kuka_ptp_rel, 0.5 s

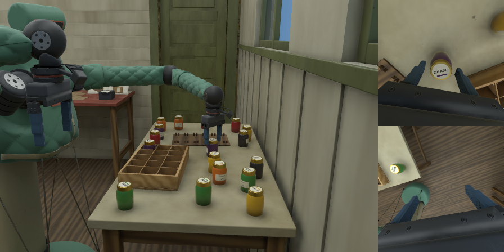R joints 44 106 -30 120 -73 97 -159, 484 -625 314, 0 0 -100, 0 -100 0, 110. L joints 89 37 -94 98 -91 85 21, 808 124 78, 0 0 -100, -63 -78 0, 70. Torso joints 606. Base. Camera 893 -1303 526, -13 96 -26, 99 14 0

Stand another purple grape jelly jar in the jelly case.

R: PTP_REL {A1 -0.03, A2 -0.05, A3 0.06, A4 -0.02, A5 -0.02, A6 0.05, A7 0.03}
L: PTP_REL {A1 0.01, A2 -0.07, A3 -0.06, A4 -0.14, A5 0.04, A6 0.16, A7 -0.09}
L: GRIP(36.2)
